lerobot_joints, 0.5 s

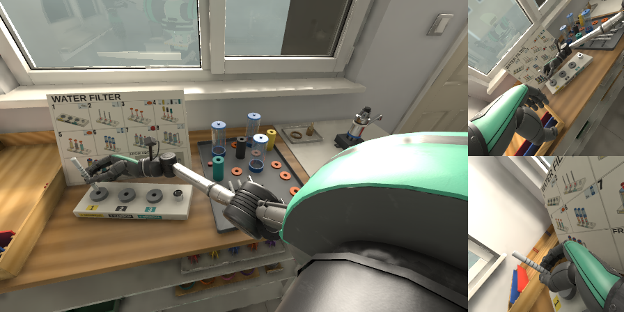R joints 42 13 -20 46 117 -49 -12, 651 -67 111, -1 100 -7, 100 1 0, 6, tips 13 36 124, 23 57 125, 5 57 125, -10 43 56, -22 41 51. L joints -51 124 57 105 118 -47 -16, 496 154 261, -1 0 -100, -58 81 0, 50, tips 15 -14 124, 21 -79 125, 4 -79 125, -12 -80 122, -27 -82 109. Torso joints 297. Base. Head -45 37. Camera 93 -62 542, 52 -57 -64, -71 -70 5
{"right_j1.pos": 42.1, "right_j2.pos": 13.3, "right_j3.pos": -20.1, "right_j4.pos": 46.3, "right_j5.pos": 116.8, "right_j6.pos": -48.7, "right_j7.pos": -12.0, "right_grip.pos": 6, "right_thumb_x.pos": 13.2, "right_thumb_y.pos": 35.6, "right_thumb_z.pos": 124.1, "right_index_x.pos": 22.7, "right_index_y.pos": 56.6, "right_index_z.pos": 124.9, "right_middle_x.pos": 5.5, "right_middle_y.pos": 56.7, "right_middle_z.pos": 125.3, "right_ring_x.pos": -9.7, "right_ring_y.pos": 42.9, "right_ring_z.pos": 55.6, "right_little_x.pos": -21.6, "right_little_y.pos": 41.5, "right_little_z.pos": 50.9, "left_j1.pos": -51.1, "left_j2.pos": 123.8, "left_j3.pos": 57.5, "left_j4.pos": 105.5, "left_j5.pos": 117.5, "left_j6.pos": -47.1, "left_j7.pos": -16.1, "left_grip.pos": 52, "left_thumb_x.pos": 15.0, "left_thumb_y.pos": -14.4, "left_thumb_z.pos": 124.3, "left_index_x.pos": 21.0, "left_index_y.pos": -79.2, "left_index_z.pos": 125.2, "left_middle_x.pos": 4.0, "left_middle_y.pos": -79.3, "left_middle_z.pos": 125.4, "left_ring_x.pos": -12.4, "left_ring_y.pos": -80.3, "left_ring_z.pos": 121.6, "left_little_x.pos": -27.2, "left_little_y.pos": -81.7, "left_little_z.pos": 109.4, "t1.pos": 296.5, "forward.pos": 0.0, "left.pos": 0.0, "turn_left.pos": 0.0, "pan.pos": -45.4, "tilt.pos": 36.8}

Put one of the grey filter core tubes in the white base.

{"right_j1.pos": 43.5, "right_j2.pos": 11.5, "right_j3.pos": -19.1, "right_j4.pos": 40.0, "right_j5.pos": 117.7, "right_j6.pos": -50.7, "right_j7.pos": -14.8, "right_grip.pos": 0, "right_thumb_x.pos": 15.3, "right_thumb_y.pos": 57.4, "right_thumb_z.pos": 115.7, "right_index_x.pos": 21.4, "right_index_y.pos": 47.2, "right_index_z.pos": 121.2, "right_middle_x.pos": 5.5, "right_middle_y.pos": 45.9, "right_middle_z.pos": 120.4, "right_ring_x.pos": -9.9, "right_ring_y.pos": 42.7, "right_ring_z.pos": 55.7, "right_little_x.pos": -20.9, "right_little_y.pos": 40.6, "right_little_z.pos": 51.8, "left_j1.pos": -51.1, "left_j2.pos": 123.8, "left_j3.pos": 57.5, "left_j4.pos": 105.4, "left_j5.pos": 117.5, "left_j6.pos": -47.1, "left_j7.pos": -16.1, "left_grip.pos": 52, "left_thumb_x.pos": 15.2, "left_thumb_y.pos": -14.1, "left_thumb_z.pos": 124.3, "left_index_x.pos": 21.0, "left_index_y.pos": -79.1, "left_index_z.pos": 125.2, "left_middle_x.pos": 4.1, "left_middle_y.pos": -79.8, "left_middle_z.pos": 125.1, "left_ring_x.pos": -12.5, "left_ring_y.pos": -80.3, "left_ring_z.pos": 121.6, "left_little_x.pos": -27.5, "left_little_y.pos": -82.2, "left_little_z.pos": 109.2, "t1.pos": 296.5, "forward.pos": -0.1, "left.pos": -0.1, "turn_left.pos": 0.0, "pan.pos": -45.4, "tilt.pos": 36.8}
